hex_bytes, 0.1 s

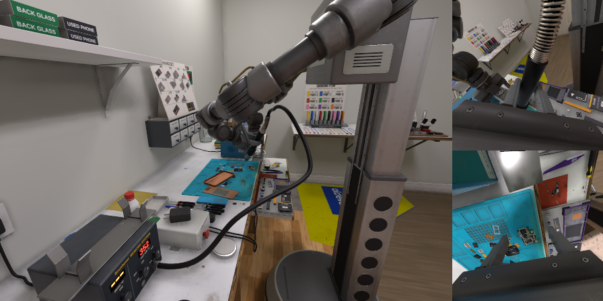R 142 388 1103, -4 98 -17, 97 0 -24, 80. L 132 247 917, 79 34 50, 22 61 -76, 29. Base. Camera 528, -1 30 95, 100 3 0

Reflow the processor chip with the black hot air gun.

80080080080080080045D7FB8D86F169975997BFFF800800800
